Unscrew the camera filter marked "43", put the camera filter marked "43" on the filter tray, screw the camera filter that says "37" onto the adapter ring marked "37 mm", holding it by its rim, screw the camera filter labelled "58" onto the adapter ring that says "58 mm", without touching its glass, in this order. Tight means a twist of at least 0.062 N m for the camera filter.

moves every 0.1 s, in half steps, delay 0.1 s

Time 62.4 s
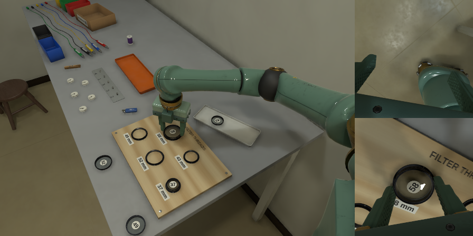C545 R492659389500600500585500448059e564608388 L438651212500600499538500592110e482598155

R500500497501612502500
R502500499500612503500
R500500500500614503500
R500498500501614502500
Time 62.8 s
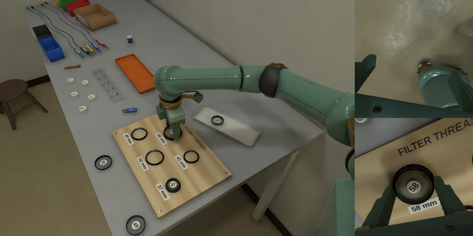C545 R492659389500600500516500401059e565605389 L438651212500600499538500592110e482598155

R500498500500612500500
R500498500501612502500
R500498500501612502500
R500498500501612502500
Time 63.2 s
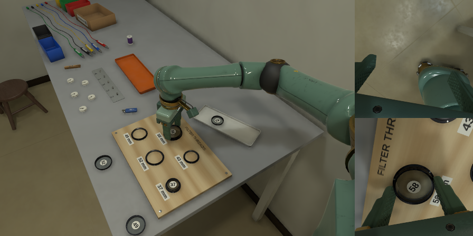C545 R492659389500600500435500424059e565603390 L438651212500600499538500592110e482598155

R500498500501612502500
R500498500501612502500
R500498500500614500500
R500498500500614503500
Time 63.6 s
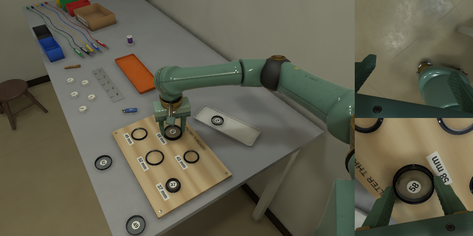C545 R492659389500600500400500499059e564601391 L438651212500600499538500592110e482598155

R500498500501606502500
R500498500501574502500
R500498500501540502500
R499498498501524502500e498486501
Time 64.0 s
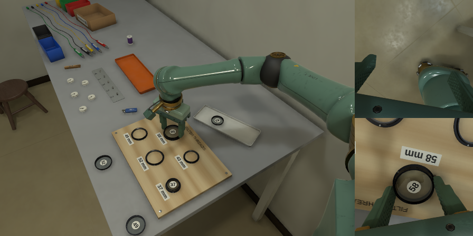C545 R492659389500600500421500561059e564599391 L438651212500600499538500592110e482598155

R497498497501520502500e494456505
R496496498501520502500e487426506
R498496501500514503500e491442505
hold
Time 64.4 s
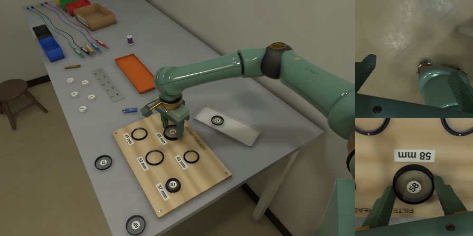C545 R492660389500600500431500573059e562588392 L438651212500600499538500592110e482598155

hold
hold
R500498500500500500500
hold
hold
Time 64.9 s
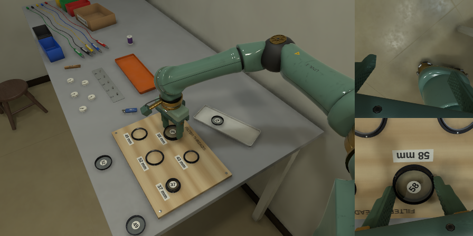C545 R492660389500600500432500574059e562587392 L438651212500600499538500592110e482598155

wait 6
R500498500500500500510
R498496501
R500496500500498500500
hold
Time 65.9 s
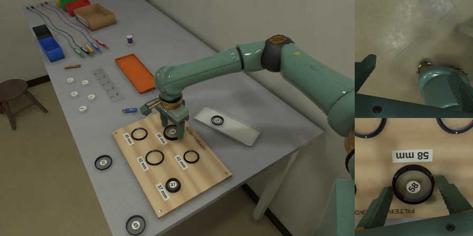C545 R492659389500600500433500574069e562587392 L438651212500600499538500592110e482598155

hold
hold
R500500500500474500500
R502500499500426500500
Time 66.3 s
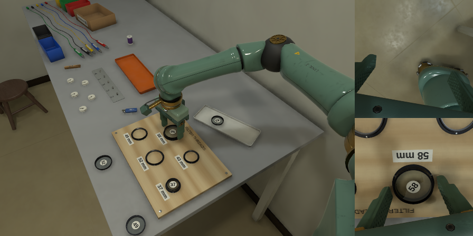C545 R492659389500600500426500568069e562588392 L438651212500600499538500592110e482598155

R503500500500394500500
R503500500502386499500
R503500500502386499500
R502498499499384498500
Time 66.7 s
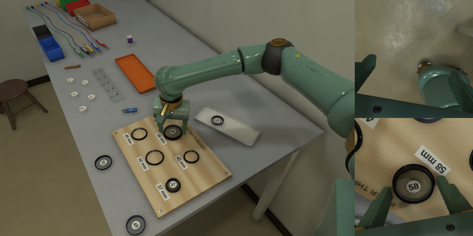C545 R492659389500600500402500480069e563591392 L438651212500600499538500592110e482598155

R502498499499384498500
R500500500502384499500
R500500500502384499500
R502500499499384498500
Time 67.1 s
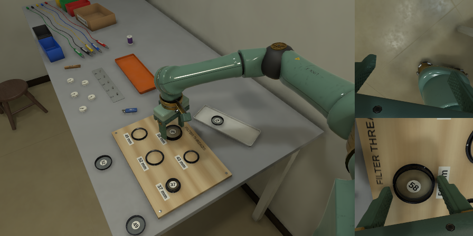C545 R492659389500600500444500417069e564594392 L438651212500600499538500592110e482598155

R503498500499386498500e500504500
R501498502502386499500
R500498500500384500500
R502500499499384498500
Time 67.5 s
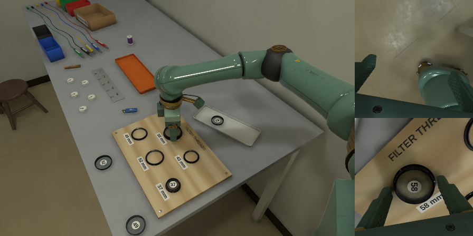C545 R492659389500600499539500408069e564595392 L438651212500600499538500592110e482598155

R502500499502384499500
R500498500500384500500
R500498500500384500500
R500500500500384500500
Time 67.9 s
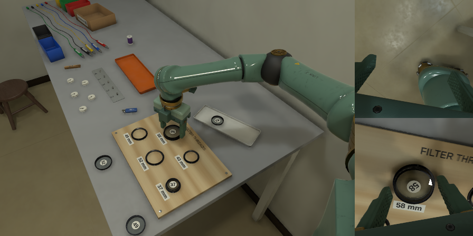C545 R492659389500600500592500462069e565598391 L438651212500600499538500592110e482598155

R502500499502384499500
R502500499502386499500
R500498500500386500500
R500500500499384498500
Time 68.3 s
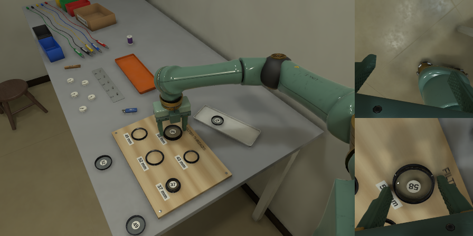C545 R492659389500600500588500547069e565601391 L438651212500600499538500592110e482598155

R500500500499384498500e499504498
R502498499500384500500
R503498500500386500500
R503500500500386500500
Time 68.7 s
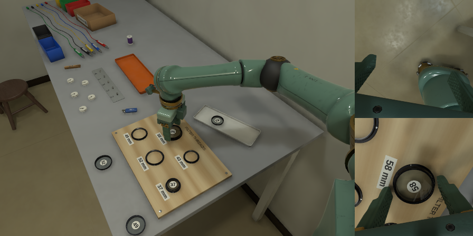C545 R492659389500600500520500598069e565603390 L438651212500600499538500592110e482598155

R500500500500402500500
R499498498500434500500
R500498500500456500500
R502498499500464500500
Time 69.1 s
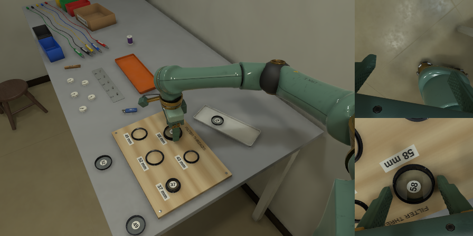C545 R492659389500600500461500592069e565605390 L438651212500600499538500592110e482598155

R502500499500464500500
R499498498500464500500e498512494
R500498500500468500500e496538485
R503500500
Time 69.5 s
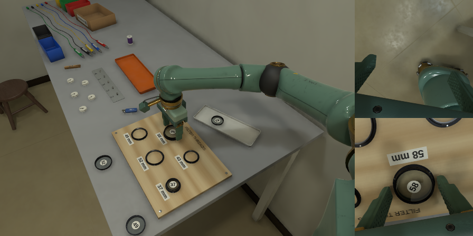C545 R492659389499600500441500580069e564609388 L438651212500600499538500592110e482598155

hold
R503500500500500500500
R502500499
hold
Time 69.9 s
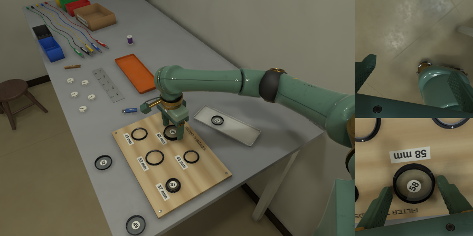C545 R492659389499600500439500579069e565610388 L438651212500600499538500592110e482598155

hold
R502498499500500500496
hold
R501500502500500500496
R500500500500500500496
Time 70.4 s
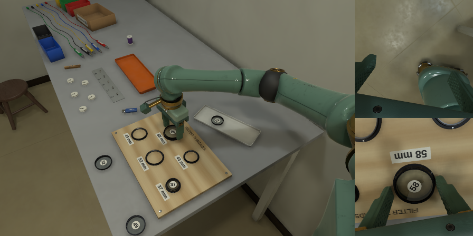C545 R492659389499600500439500579063e565610388 L438651212500600499538500592110e482598155

R502500499500500500496
R502498499500500500496
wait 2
R502498499500502500496
R502498499500534500500
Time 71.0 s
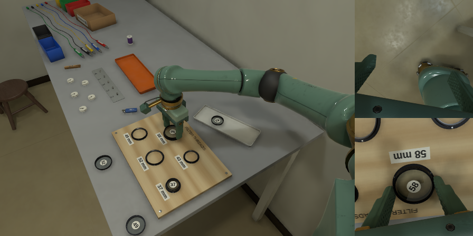C545 R492659389499600500440500580059e565610388 L438651212500600499538500592110e482598155

R502498499500580500500
R502500499500604500500
R502500499500610500500
R502500499500612500500
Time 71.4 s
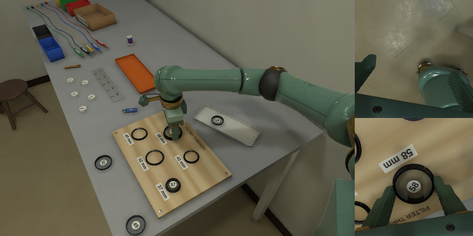C545 R492659389500600500506500600059e565608388 L438651212500600499538500592110e482598155

R502500499501612502500
R502500499501612502500
R500500500500612500500
R500500500500612500500
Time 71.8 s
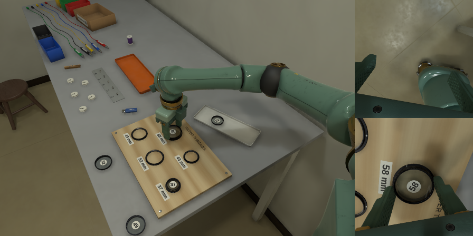C545 R492659389500600500579501561059e565605389 L438651212500600499538500592110e482598155

R500500500500612500500
R503500500500612500500
R503500500500612500500
R503500500500612500500
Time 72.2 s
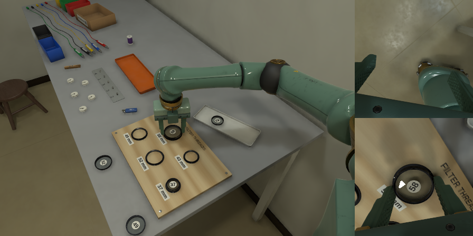C545 R492659389500600500600500490059e565603390 L438651212500600499538500592110e482598155

R503500500501612502500
R503500500501612502500
R503498500500612500500
R503498500500612500500
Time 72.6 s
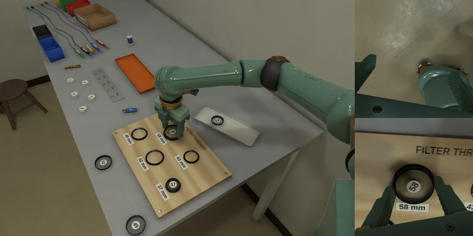C545 R492659389500600500549500413059e564601391 L438651212500600499538500592110e482598155

R503498500501612502500
R503498500501610502500
R503498500500610500500
R503498500500612500500
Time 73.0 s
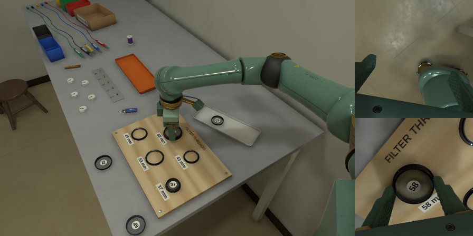C545 R492660389499600500477500403059e565599391 L438651212500600499538500592110e482598155

R503498500500612500500
R502498499500612500500
R502498499501612502500
R502498499501612502500
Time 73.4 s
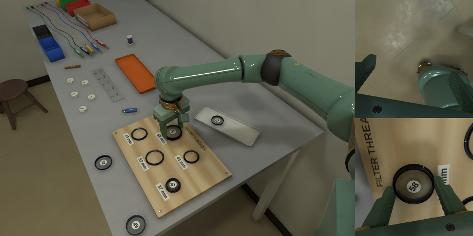C545 R492660389500600500411500454059e564597391 L438651212500600499538500592110e482598155

R503500500498612501500e500484503
R502500499498612501500
R502498499501610502500
R502498499501584502500
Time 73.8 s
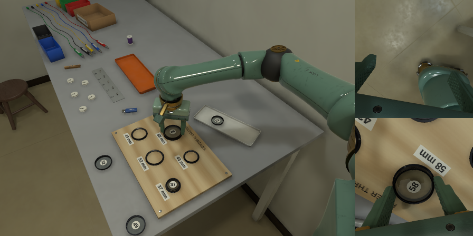C545 R492660389500600500407500537059e564594392 L438651212500600499538500592110e482598155

R502498499501548502500
R502498499501528502500
R500498497501522502500e498488501
R499498496500520503500e491456502
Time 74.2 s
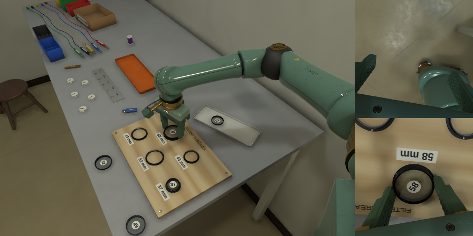C545 R492660389500600500427500568059e563592392 L438651212500600499538500592110e482598155

R502498499501514502500e491450502
R503498500500506500500
hold
hold
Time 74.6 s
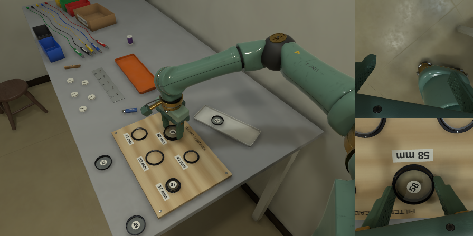C545 R492660389500600500433500574059e562586392 L437651212500600499538500592110e482598155

R500496500500500500510
hold
hold
hold
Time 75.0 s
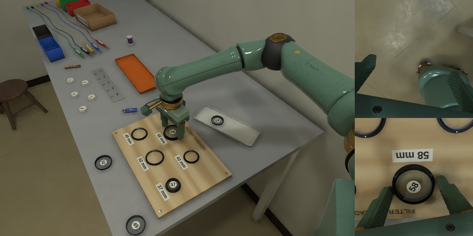C545 R492660389500600500433500574069e562586392 L438651212500600499538500592110e482598155

R502500499
hold
R500498500500498500500
R500498500500468500500
R502500499499428498500
R503500500500404497500
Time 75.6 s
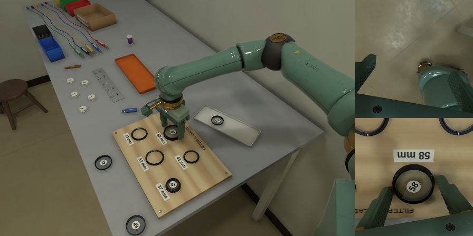C545 R492660389500600500421500561069e562587392 L438651212500600499538500592110e482598155

R501500502500398500500
R502500499500428500500
R502498499500470500500
hold
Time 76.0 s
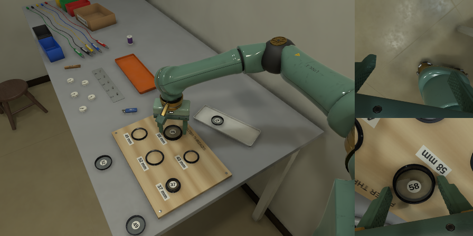C545 R493660389500600500400500505069e563589392 L438651212500600499538500592110e482598155

hold
R500500500500502500496
hold
R502498499500500500496
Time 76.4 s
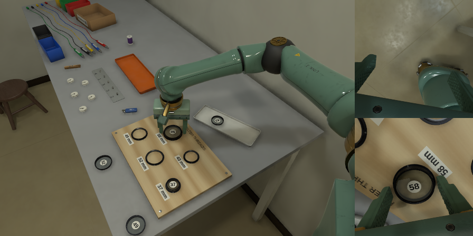C545 R492660389500600500400500505065e563589392 L438651212500600499538500592110e482598155

hold
R501498502500500500496
hold
R501500502500500500496
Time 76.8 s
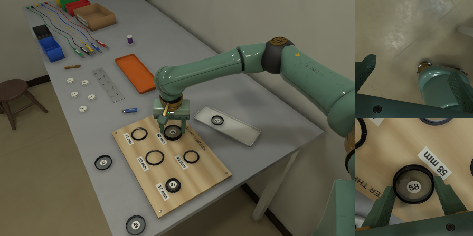C545 R492660389500600500400500505060e563589392 L438651212500600499538500592110e482598155

R501500502500524500500
R501500502500554500500e494488499
R501500502500560500500
R501500502501550502500
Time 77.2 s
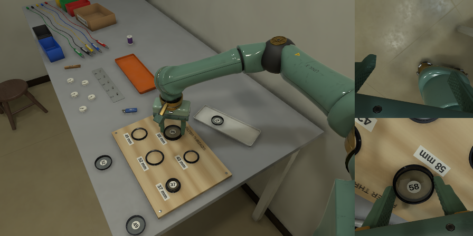C545 R492660389500600499404500529060e563587392 L438651212500600499538500592110e482598155

R502500499500532500500
R502500499500514500500
hold
hold
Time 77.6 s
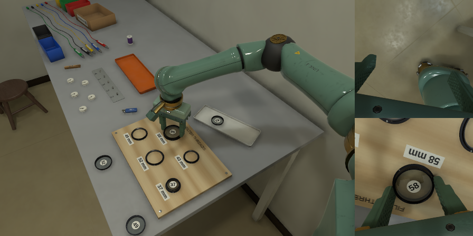C545 R492660389500600500411500546059e562587392 L438651212500600499538500592110e482598155

R502498499500502500511
hold
hold
hold
